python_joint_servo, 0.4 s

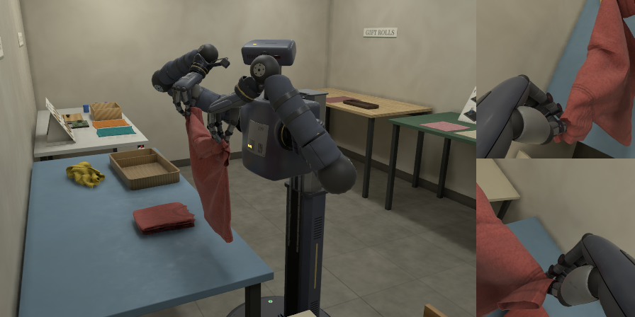R joints 117 36 -60 128 -85 101 -105, 356 -69 458, 9 4 -100, 94 33 10, 0, tips 14 35 125, 22 49 125, 2 51 127, -12 47 122, -28 49 110. L joints 79 64 -25 117 110 -98 8, 390 249 443, 6 -8 -100, -62 78 -10, 0, tips 15 -38 125, 22 -53 126, 3 -52 127, -13 -47 122, -28 -49 109. Torso joints 694. Base. Camera 905 1227 724, -48 -83 -30, -87 50 -1
right.servo_j([2.044, 0.635, -1.042, 2.227, -1.489, 1.759, -1.838])
right.gripper.move(0.000)
right.move_thumb(0.014, 0.035, 0.125)
right.move_index(0.022, 0.049, 0.125)
right.move_middle(0.002, 0.051, 0.127)
right.move_ring(-0.012, 0.047, 0.122)
right.move_little(-0.028, 0.049, 0.110)
left.servo_j([1.386, 1.118, -0.440, 2.044, 1.914, -1.711, 0.137])
left.gripper.move(0.000)
left.move_thumb(0.015, -0.038, 0.125)
left.move_index(0.022, -0.053, 0.126)
left.move_middle(0.003, -0.052, 0.127)
left.move_ring(-0.013, -0.047, 0.122)
left.move_little(-0.028, -0.049, 0.109)
torso.move(0.694)
base.move(0.000, 0.000, 0.000)

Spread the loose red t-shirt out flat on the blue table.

right.move_thumb(0.020, 0.077, 0.103)
right.move_index(0.018, 0.027, 0.114)
right.move_middle(0.005, 0.036, 0.118)
left.move_thumb(0.021, -0.080, 0.101)
left.move_index(0.019, -0.030, 0.115)
left.move_middle(0.005, -0.036, 0.119)
left.move_ring(-0.013, -0.048, 0.122)
